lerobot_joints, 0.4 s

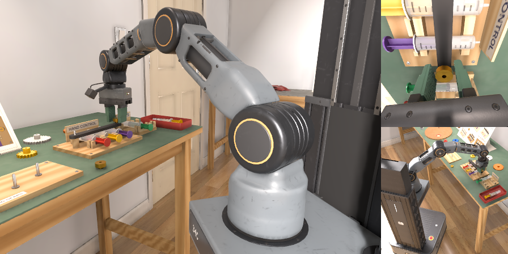R joints 64 46 61 0 72 61, 315 -525 69, 0 0 -100, 82 -58 0, 33. Torso joints 368. Base. Camera 325 390 259, -28 -93 -24, -96 28 1
{"j1.pos": 64.1, "j2.pos": 46.3, "j3.pos": 61.1, "j4.pos": 0.1, "j5.pos": 72.5, "j6.pos": 61.1, "grip.pos": 35, "t1.pos": 368.3, "forward.pos": 0.0, "left.pos": 0.0, "turn_left.pos": 0.0}

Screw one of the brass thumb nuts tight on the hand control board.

{"j1.pos": 64.1, "j2.pos": 46.4, "j3.pos": 60.8, "j4.pos": -0.1, "j5.pos": 72.9, "j6.pos": 9.6, "grip.pos": 35, "t1.pos": 368.3, "forward.pos": 0.1, "left.pos": 0.0, "turn_left.pos": 0.0}
